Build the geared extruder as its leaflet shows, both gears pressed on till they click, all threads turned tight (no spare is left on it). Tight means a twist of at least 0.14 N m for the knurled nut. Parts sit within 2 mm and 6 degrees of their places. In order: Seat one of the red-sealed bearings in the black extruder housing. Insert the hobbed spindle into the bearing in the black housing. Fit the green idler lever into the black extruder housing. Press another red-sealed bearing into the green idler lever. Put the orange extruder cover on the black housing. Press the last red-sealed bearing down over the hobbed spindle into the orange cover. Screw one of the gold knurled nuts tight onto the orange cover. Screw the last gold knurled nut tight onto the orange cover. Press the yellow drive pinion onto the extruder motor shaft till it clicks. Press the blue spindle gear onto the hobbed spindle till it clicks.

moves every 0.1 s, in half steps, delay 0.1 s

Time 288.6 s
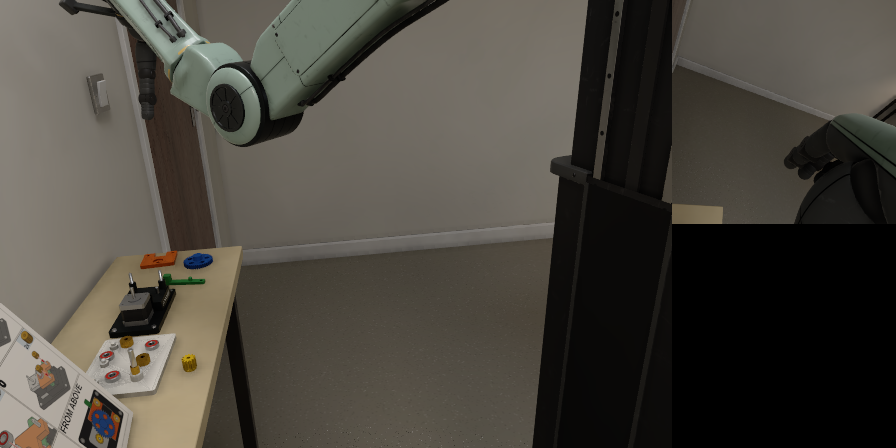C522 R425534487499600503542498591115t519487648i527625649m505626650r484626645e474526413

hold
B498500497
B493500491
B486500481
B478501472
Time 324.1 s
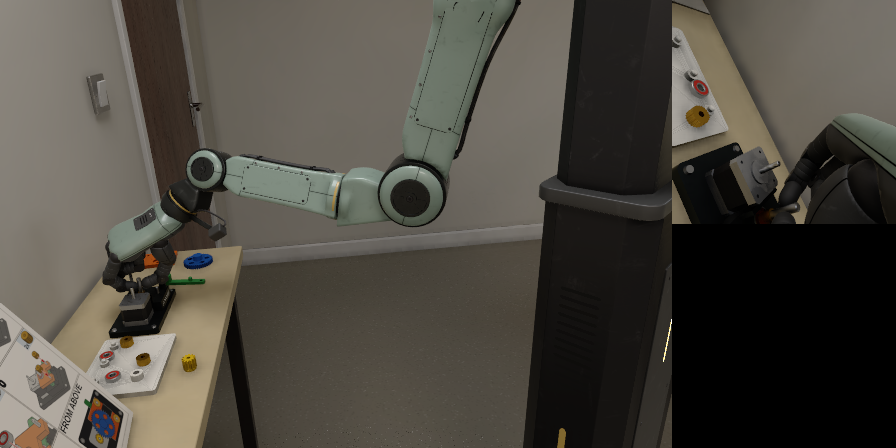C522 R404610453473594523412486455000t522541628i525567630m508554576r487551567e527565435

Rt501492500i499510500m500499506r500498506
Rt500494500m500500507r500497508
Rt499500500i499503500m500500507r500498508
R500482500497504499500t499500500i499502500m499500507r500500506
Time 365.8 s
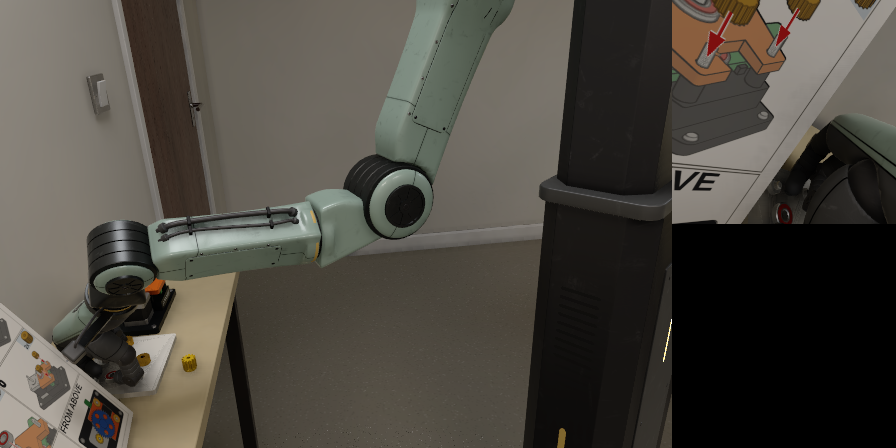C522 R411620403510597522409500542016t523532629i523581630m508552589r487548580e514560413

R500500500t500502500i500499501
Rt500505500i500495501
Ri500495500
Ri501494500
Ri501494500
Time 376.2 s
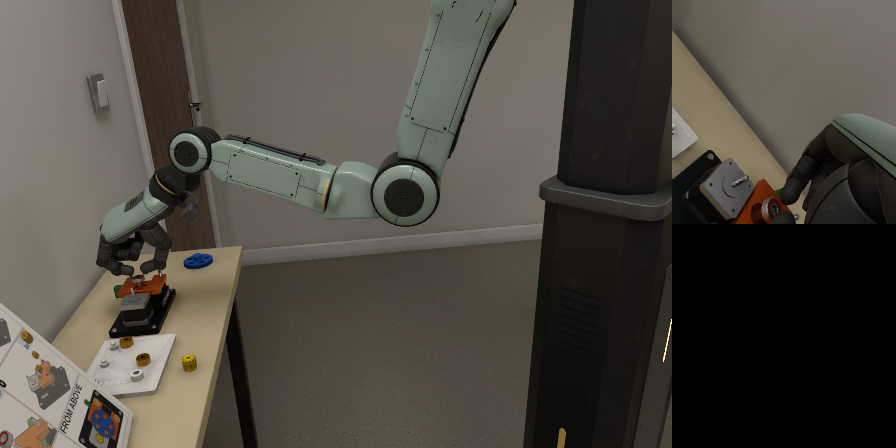C522 R406603454489597523402493481000t522542629i524571630m508553590r487549579e524564434

R500516500
R500518500
R502522499i500500501
R503528501
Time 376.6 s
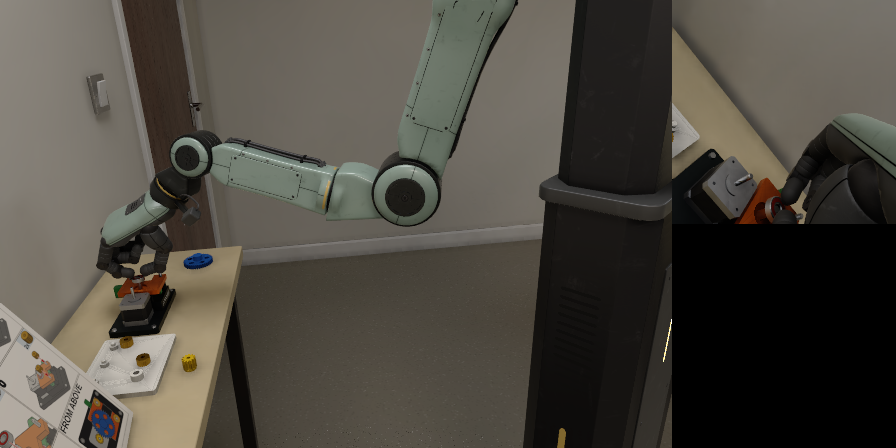C522 R405605454488597523402492481000t522543627i525570629m508553590r487549579e524564434

R503532501t501500501
R503536501t501502501i500499501m500500497r500500498
R504540500t501503500i500498500m500499496r500500496
R504546500i500498501m500500496
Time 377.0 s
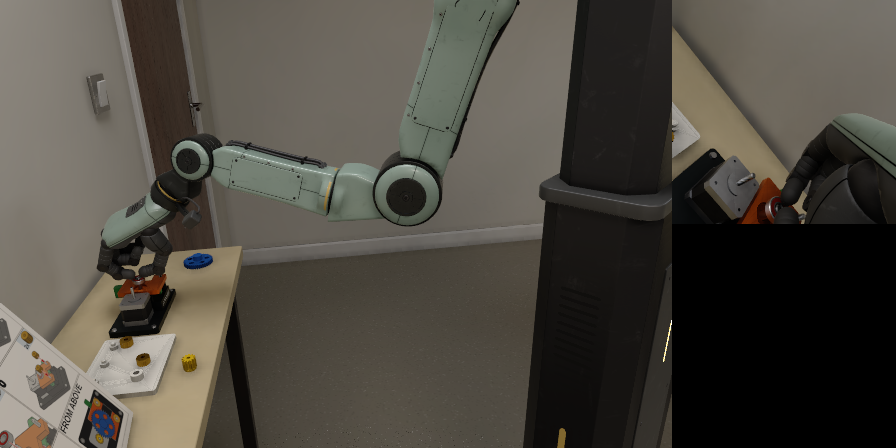C522 R405606454487597523402491482000t522545626i525568627m508553589r487549579e524564434

R504550500m500500496r500500497
R504554500m500500496r500500497
R506558500
R509562501502500493500m500500496r500500497
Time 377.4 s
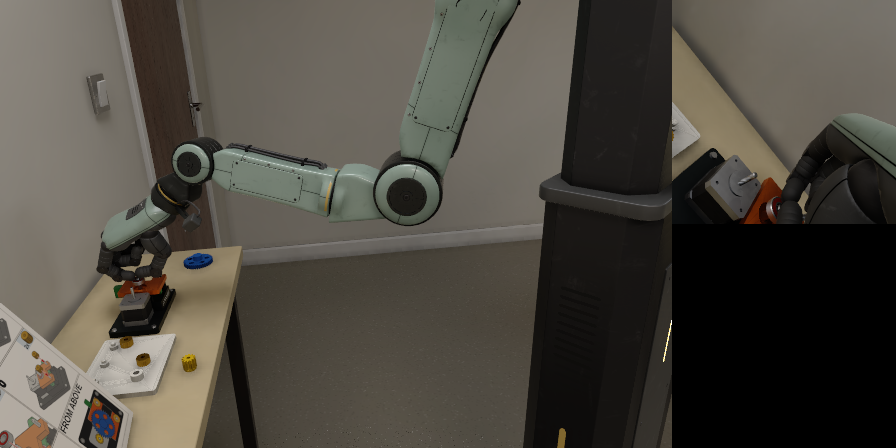C522 R405607454486597522402490482000t522549621i525567625m508553583r487549574e524564434

R509564501r500501497
Rm500500496r500501497
Rm500500497r500501497
hold
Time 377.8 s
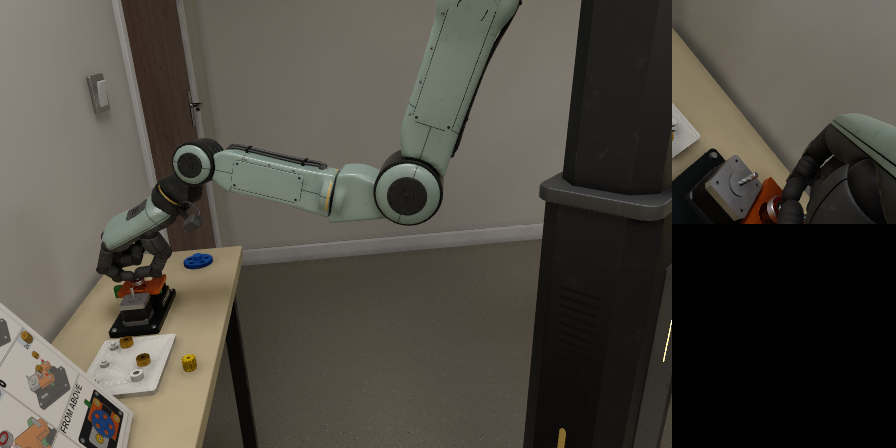C522 R405607454486597522402490482000t522550620i525568625m508553579r487550570e524564434

R509558501t501498505i500499504m500501499r500501498
R509542501t500495506i499501504m500500502r500500502
R509524501t500490508i498506505m500500507r500499506
R506510500t500487508i498509506m500499511r500498510
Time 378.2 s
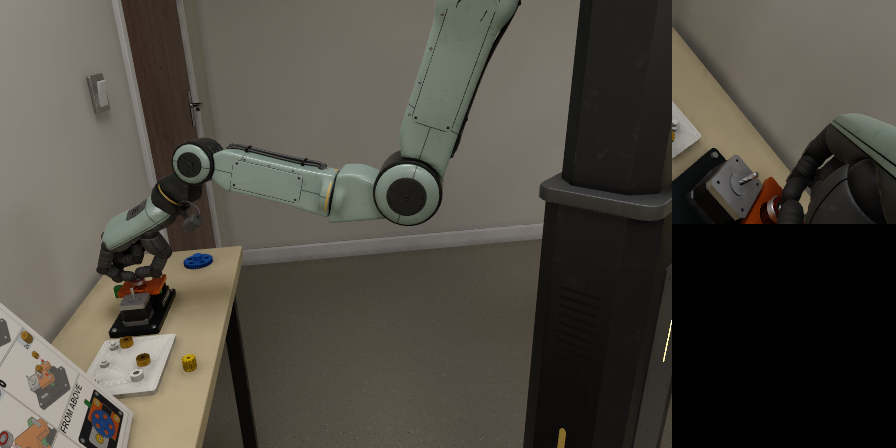C522 R405607454487597522402491482000t522550621i525568625m508553577r487551569e524564434

R506500500t500486508i498509506m500500510r500498508
R504500500t500487507i498508504r500499505
Rt500490504i499502500
Rt500492503i500500499
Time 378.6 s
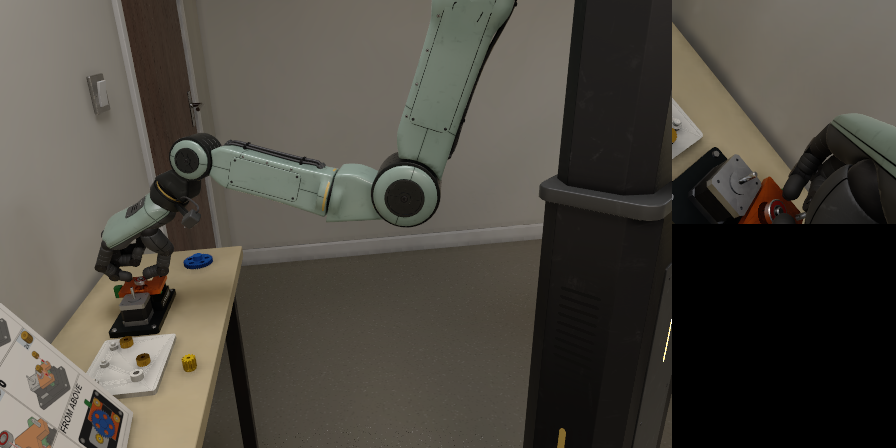C522 R406606454489597523402493482009t522537628i523578631m508552589r487548579e524564434

Rt500497501
R500500500t500503499i500499500
Rt500504498
Rt500503499
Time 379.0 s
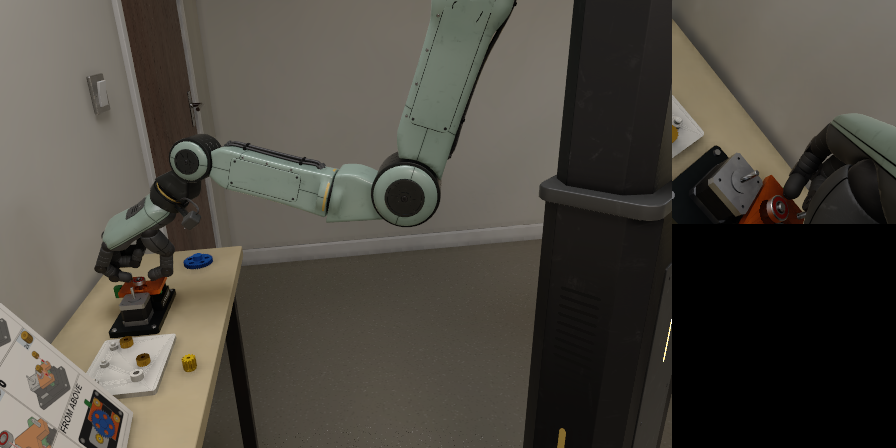C522 R406606454489597523402493482013t522533630i523577630m508552590r487548580e524564434

hold
Rt500501500
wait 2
R500498500
R500490500
R500482500
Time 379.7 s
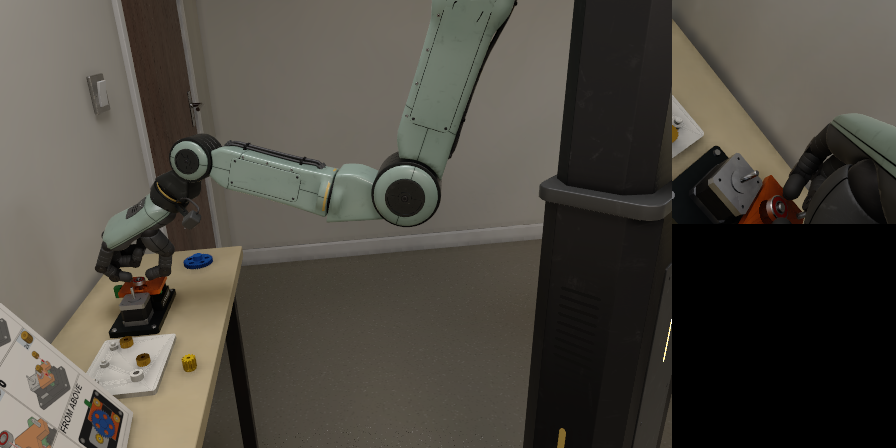C522 R406606454489597523402493482009t522536629i523577631m508552590r487548580e524564434

R500486500
hold
hold
hold
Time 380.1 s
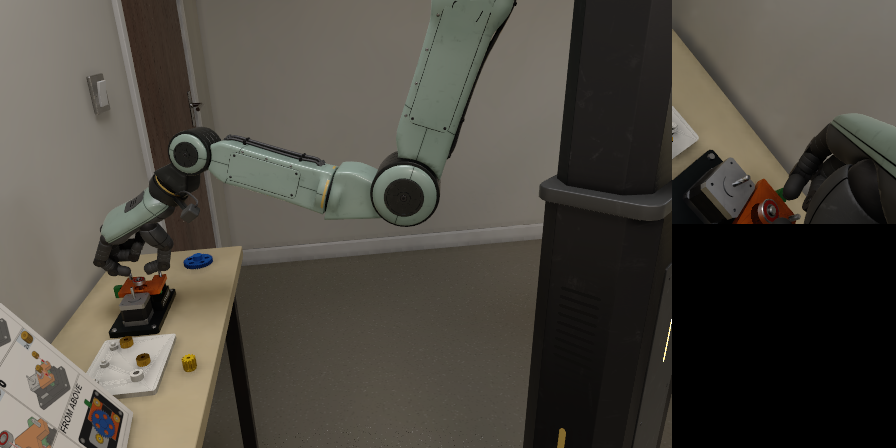C522 R406603454489597523402493482009t522536629i523577631m508552590r487548580e524564434

R501504502t500503500i500496500
R500506504t500504500i501495500
R499506503i501495500
Rt500502500
R500500500t500502500
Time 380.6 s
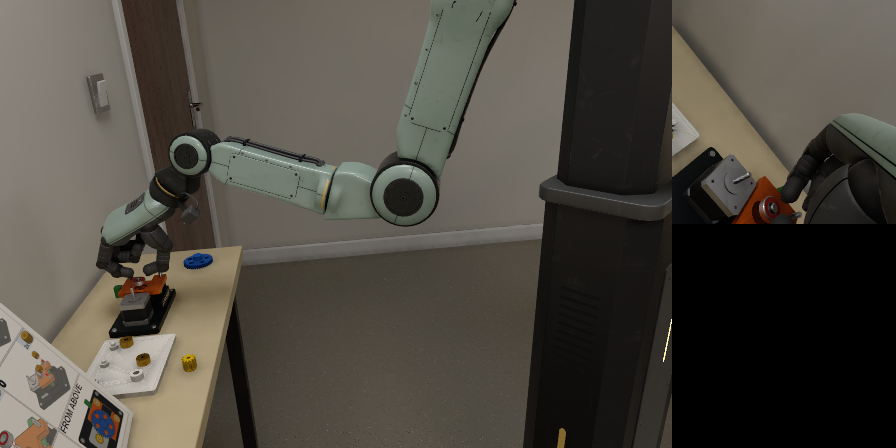C522 R406605455489597523402493482003t522540629i524571631m508552590r487548580e524564434

Rt500502500
Rt500500499i500498499
Rt500501500i500499500
hold
Ri500501500
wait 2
R502506499
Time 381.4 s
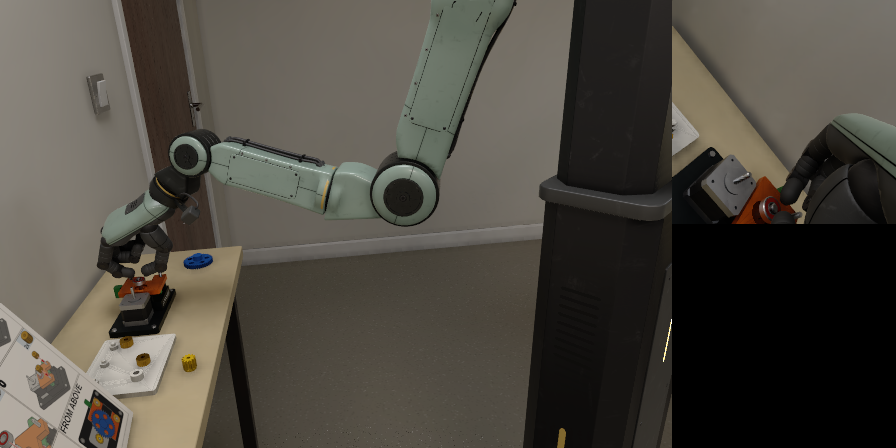C522 R406604455489597523402493482001t522542629i524571630m508552590r487548580e524564434

R502514499
R500516500
R500518500
R503522501i499501502
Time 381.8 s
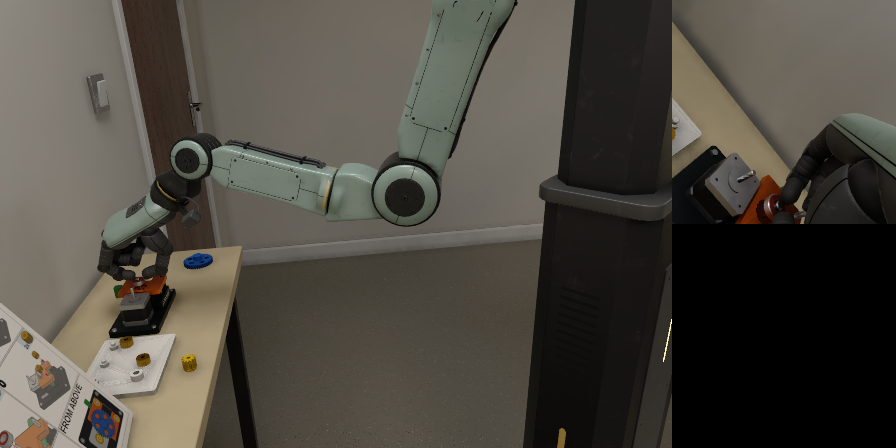C522 R405606455489597523402493482001t522541629i525570629m508552590r487548580e524564434

R503526501t500503499i499501502
R502532499t501505498i500499501m500500497r500501498
R503538501m500499496r500500496
R504542500t501506497m500500496
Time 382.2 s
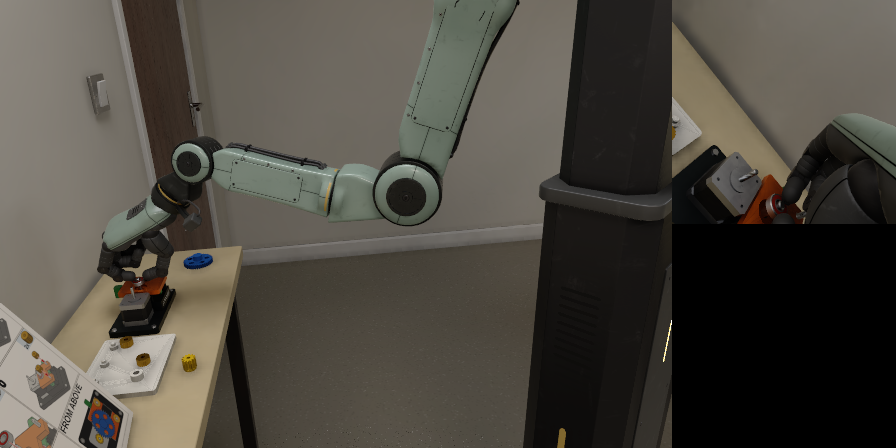C522 R405607455487597523402491482001t521541629i525569625m508552587r487549577e524564434

R506546498t501505499m500500496r500500496
R506550498
R508552499t503506498m500500496r500501497
R510552498
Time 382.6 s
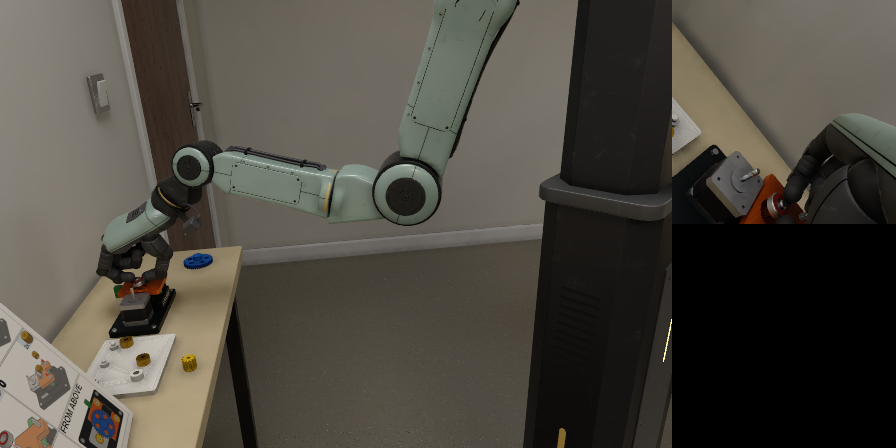C522 R404608455487597522402490482001t519540629i526568622m508552583r487549574e524564434

Rt503508497i499500507m500500496r500501497
hold
Ri499499507m500501497r500501497
hold
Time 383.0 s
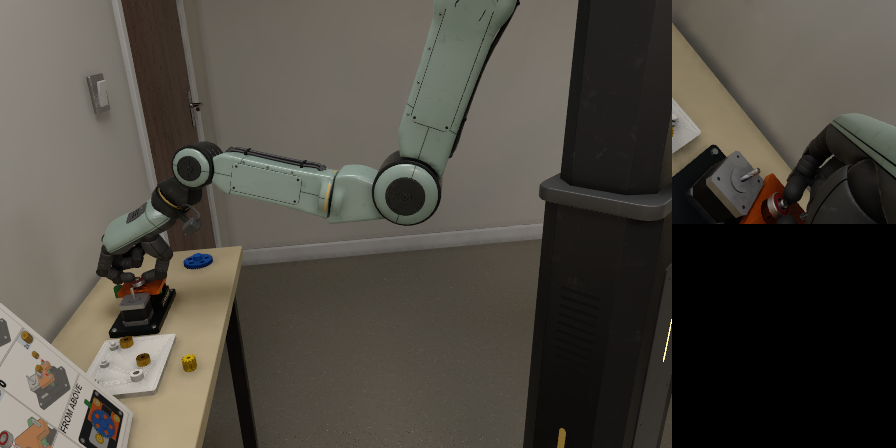C522 R404609455486597522402490482001t519540629i526568621m508552579r487550570e523564434

R512552498504498494500
R512554498m500501498r500501498
R512558498
R512562498
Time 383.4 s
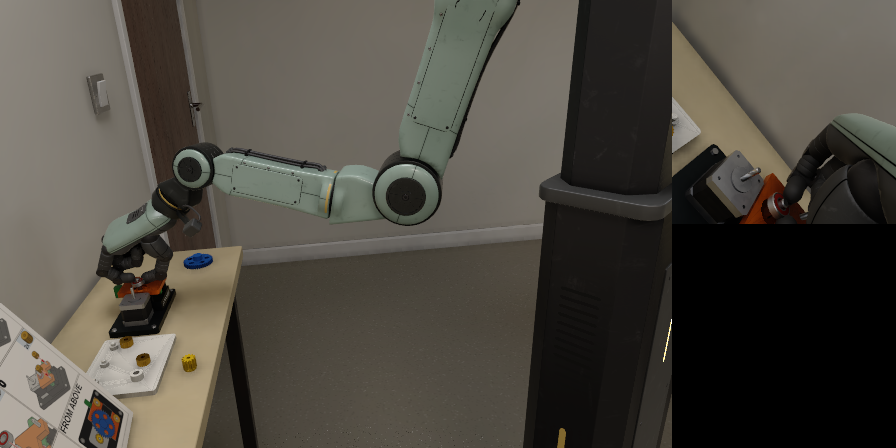C522 R404609455486596522402490482002t519540629i526567621m508554576r487551567e524564434

hold
hold
hold
R516566496
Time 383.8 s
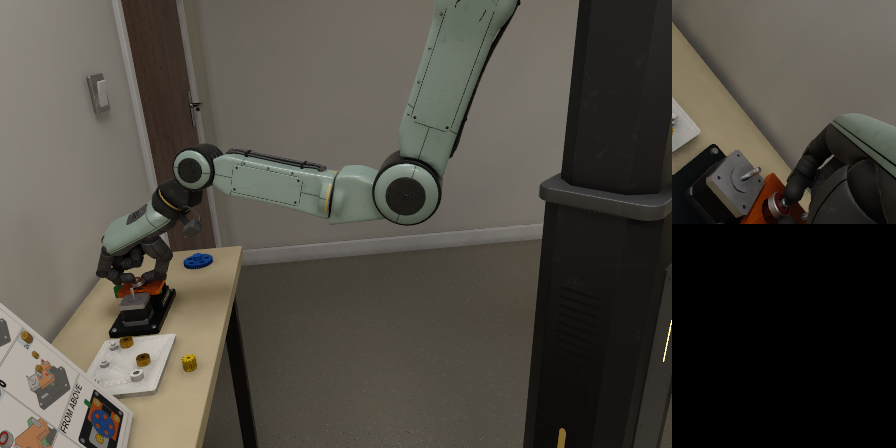C522 R404609455485596522402489482001t518540629i526567620m508554576r487551567e523564434

R516570496
hold
hold
R515548494t505506498i499502510m500500501r500500501
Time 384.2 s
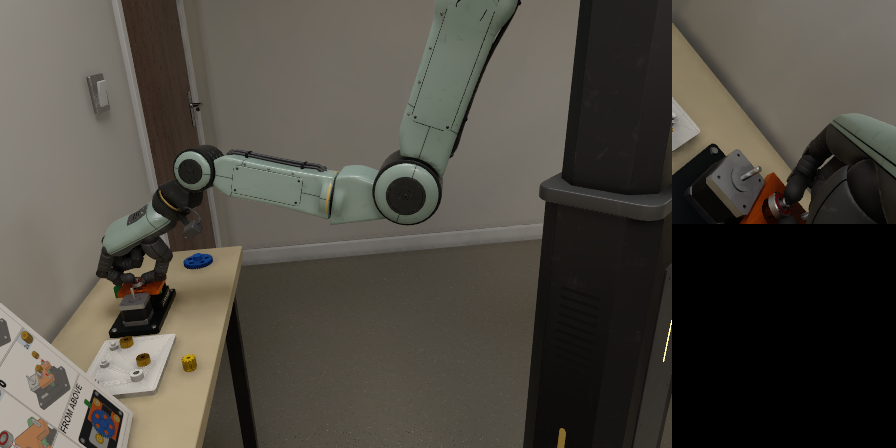C522 R404610455485596522402489482001t518541628i526567619m508554576r487551567e523564434

R517528494t505502499i498505511m500499506r500498505
R513514495t504497500i497508511m499498512r500497508
R511504496t503496500i497509509m499500509r500499507
R508504499t502496500i498510508m500500503r500499507
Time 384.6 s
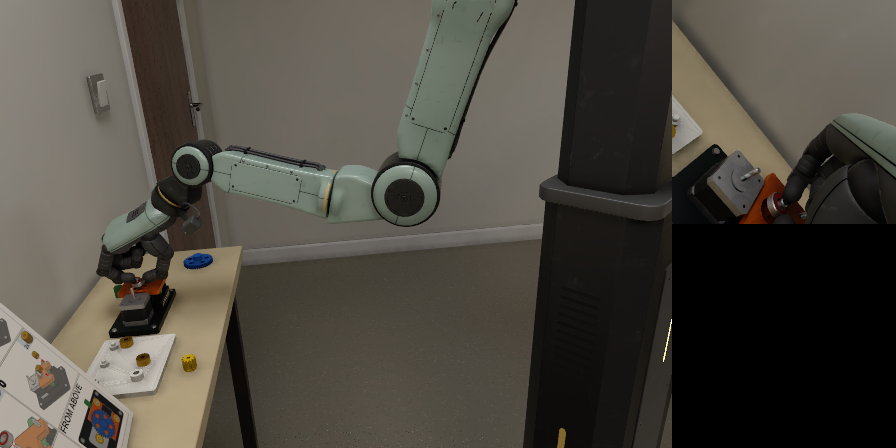C522 R405608455488597522402492481003t521539629i525570625m508552585r487549574e524564434

Ri498509506m500500503r500500505
Rt500499500i498507505m500500502
R502512499i499505505m500500503r500500501
Ri500499500
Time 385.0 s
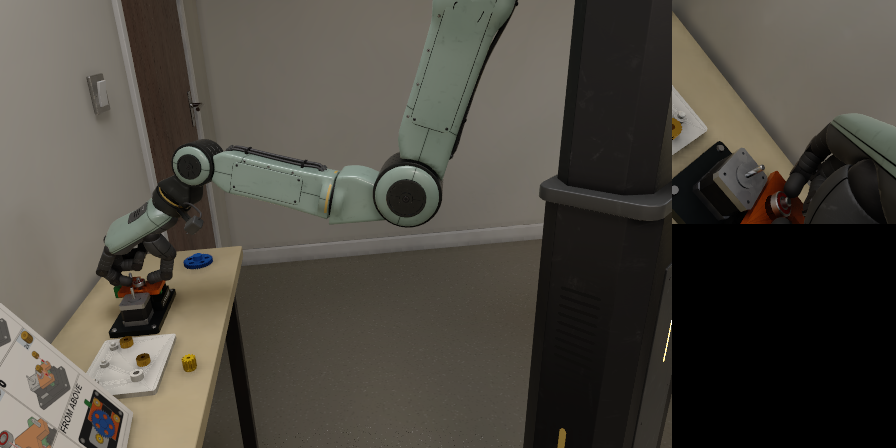C522 R406609455489597523402493481012t522536629i523581633m508553588r487549579e525564434

Ri501496498
R502498499
R500490500
R498482501
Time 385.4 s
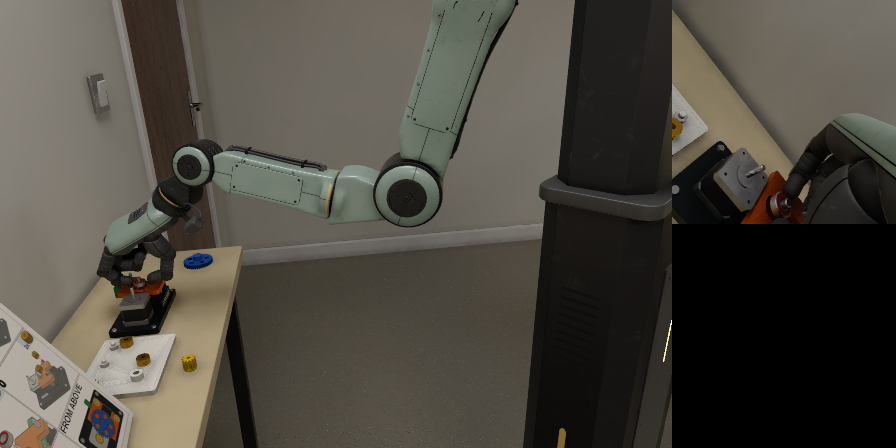C522 R406608455489597523402493481010t522536629i524577631m508553589r487548580e525564434

hold
hold
hold
hold
R500496500
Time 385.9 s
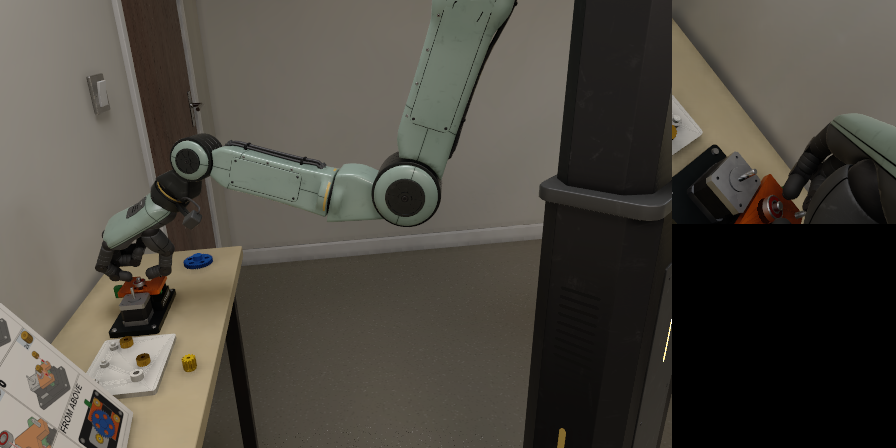C522 R406606455489597523402493481010t522536629i524577631m508553589r487548580e524564434

R500492500
hold
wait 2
Rt500502500i500496499
R502502499t500503500i500494499
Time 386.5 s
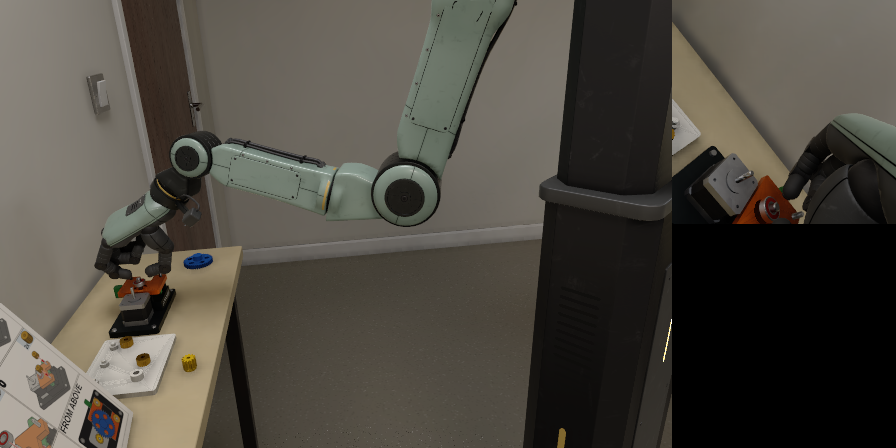C522 R406605455489597523402493481010t522536629i524577631m508553589r487548580e524564434

Rt500503500i501495500
Rt500503500
hold
Rt500502500i500499500
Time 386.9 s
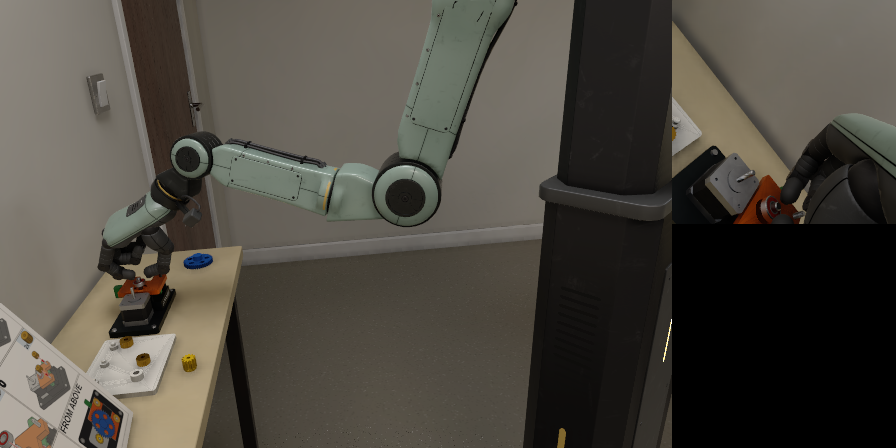C522 R406605455489597523402493481003t522540629i525571631m508553589r487548580e524564434

Rt500499500
Rt500501499i500497499m500500499r500500499
Rt500502500i499500500m500500501r500500501
Rt500502499i500499499m500499500r499500500
Rt500501500i500501500m500500501r500500501
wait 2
R500506500
R500512500497502499500
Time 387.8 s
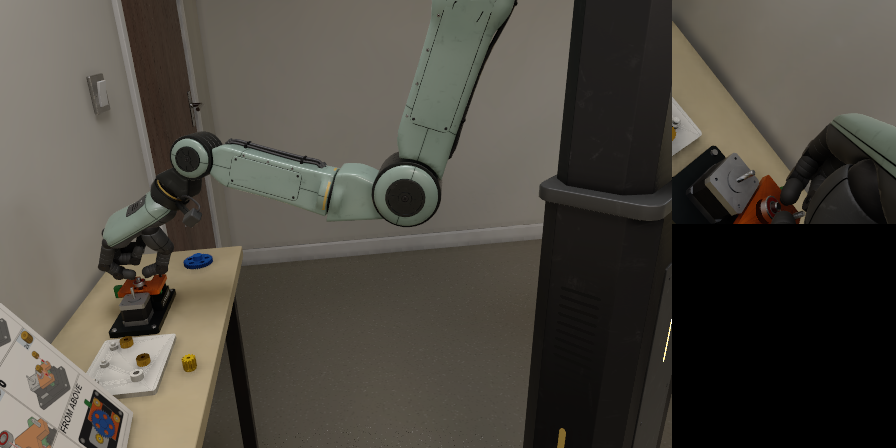C522 R406605455489597523402493481000t522542628i524570630m508552590r487548580e524564434

R500516500
R500516500500500500500
R502520499t500501500
R502524499t500502499m500500499r500500499
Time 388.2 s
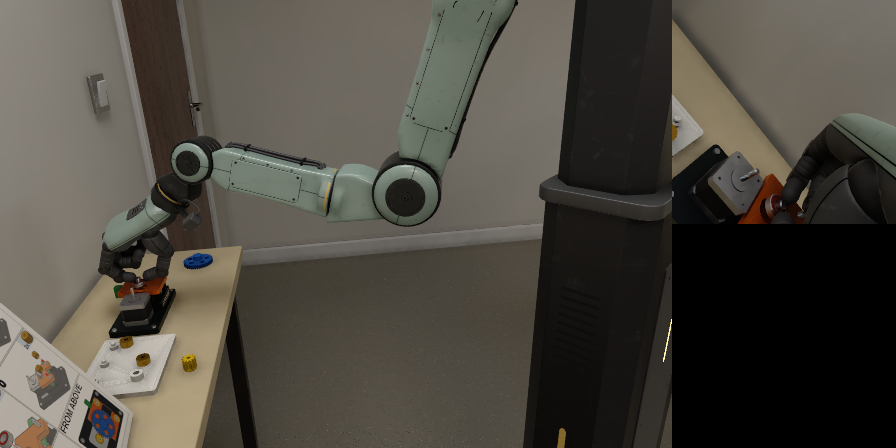C522 R406607455488597523402492482001t522541629i525570628m508552590r487548580e524564434

R502528499t501505498i500498501m500500497r500500497
R504532500t501507497i500497501m500499496r500500496
R504536500m500500496r500500496
R504540499m500500496r500500496
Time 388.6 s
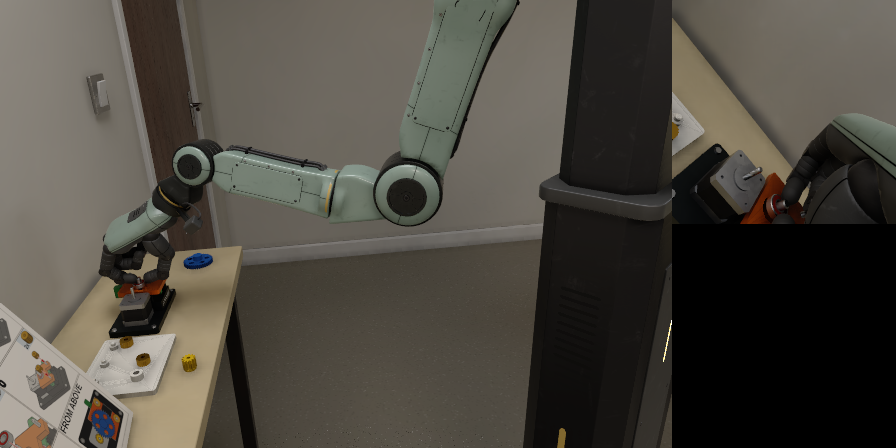C522 R405609455487597522402491482001t521540629i525568625m508552586r487549576e524564434

R504544499m500500496r500500497
R506546498m500500496r500500497
R508546499m500500496r500501497
hold
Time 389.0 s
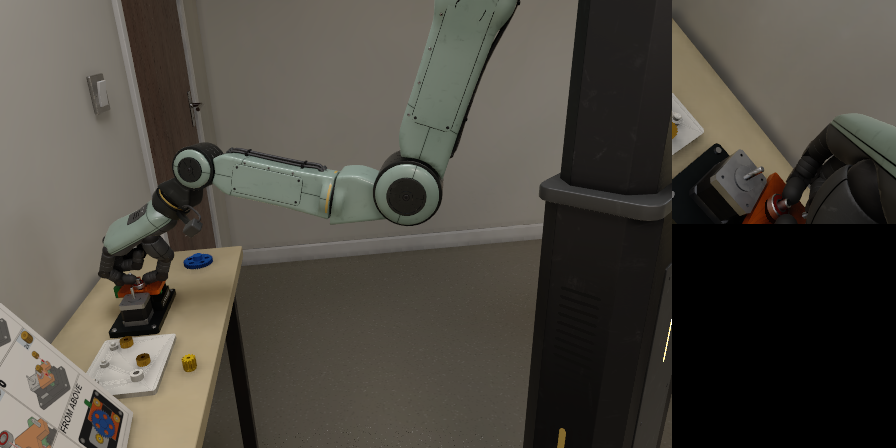C522 R405609455487597522402491482000t519540628i526567623m508552581r487549572e524564434

Rm500500496r500501497
hold
R510540498t502505498i499500504
R510522498t501502500i500500502m500500501r500500501
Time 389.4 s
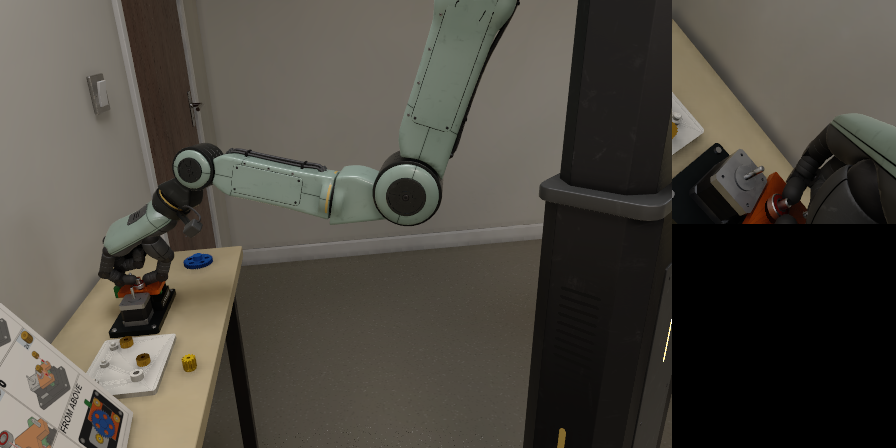C522 R405609455487597522402491482000t519540628i526566623m508552577r487550569e524564434

R507506497t500499500i500499500m500500502
R506502498i500499500m500500502
Rt500499500i500501500
Rt500499500
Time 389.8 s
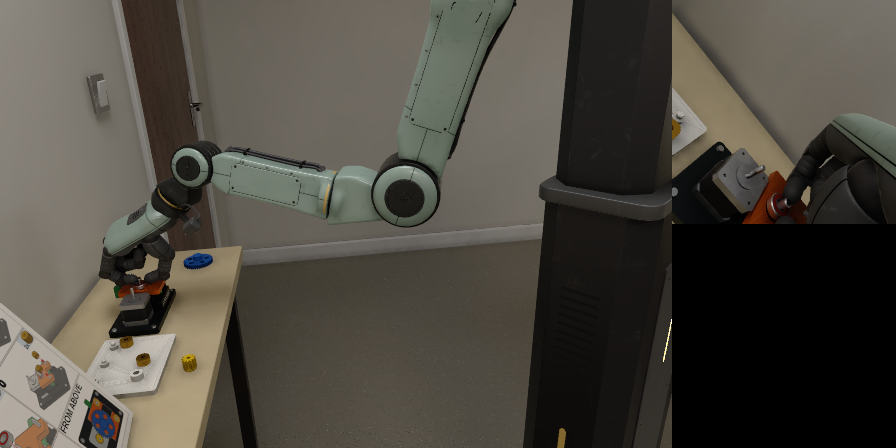C522 R405609455489597522402493482002t519539628i526567623m508552579r487550570e524564434

Rt500496499i499503500
Rt500497500
Ri499502500
hold
